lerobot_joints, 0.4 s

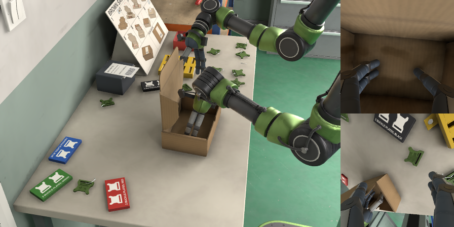R joints 26 15 83 66 -100 101, 552 -278 98, 7 43 -90, -38 -83 -42, 126, tips 0 -75 146, 12 74 147, -12 75 147. L joints -31 5 91 29 -67 110, 487 -61 20, 25 2 -97, -3 -100 -3, 73, tips 0 44 145, 12 -45 147, -12 -47 145. Torso joints 686. Base. Camera 278 985 868, 21 -77 -60, -97 -26 -1
{"right_j1.pos": 26.0, "right_j2.pos": 15.3, "right_j3.pos": 83.2, "right_j4.pos": 65.9, "right_j5.pos": -100.0, "right_j6.pos": 101.5, "right_grip.pos": 100, "right_thumb_x.pos": 0.0, "right_thumb_y.pos": -74.9, "right_thumb_z.pos": 145.7, "right_index_x.pos": 11.5, "right_index_y.pos": 74.1, "right_index_z.pos": 146.7, "right_middle_x.pos": -11.5, "right_middle_y.pos": 74.5, "right_middle_z.pos": 146.6, "left_j1.pos": -31.3, "left_j2.pos": 5.1, "left_j3.pos": 91.2, "left_j4.pos": 28.8, "left_j5.pos": -67.4, "left_j6.pos": 110.1, "left_grip.pos": 58, "left_thumb_x.pos": 0.0, "left_thumb_y.pos": 43.6, "left_thumb_z.pos": 144.5, "left_index_x.pos": 11.5, "left_index_y.pos": -45.2, "left_index_z.pos": 146.6, "left_middle_x.pos": -11.5, "left_middle_y.pos": -47.0, "left_middle_z.pos": 145.4, "t1.pos": 686.0, "forward.pos": 0.0, "left.pos": 0.0, "turn_left.pos": 0.0}

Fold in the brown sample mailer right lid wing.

{"right_j1.pos": 25.9, "right_j2.pos": 15.9, "right_j3.pos": 82.5, "right_j4.pos": 65.9, "right_j5.pos": -99.9, "right_j6.pos": 101.5, "right_grip.pos": 100, "right_thumb_x.pos": 0.0, "right_thumb_y.pos": -75.7, "right_thumb_z.pos": 145.2, "right_index_x.pos": 11.5, "right_index_y.pos": 74.4, "right_index_z.pos": 146.5, "right_middle_x.pos": -11.5, "right_middle_y.pos": 74.5, "right_middle_z.pos": 146.6, "left_j1.pos": -31.3, "left_j2.pos": 5.3, "left_j3.pos": 88.7, "left_j4.pos": 28.4, "left_j5.pos": -65.9, "left_j6.pos": 109.6, "left_grip.pos": 62, "left_thumb_x.pos": 0.0, "left_thumb_y.pos": 51.4, "left_thumb_z.pos": 146.3, "left_index_x.pos": 11.5, "left_index_y.pos": -45.5, "left_index_z.pos": 146.6, "left_middle_x.pos": -11.5, "left_middle_y.pos": -43.7, "left_middle_z.pos": 147.5, "t1.pos": 684.4, "forward.pos": 0.2, "left.pos": 0.0, "turn_left.pos": 0.0}
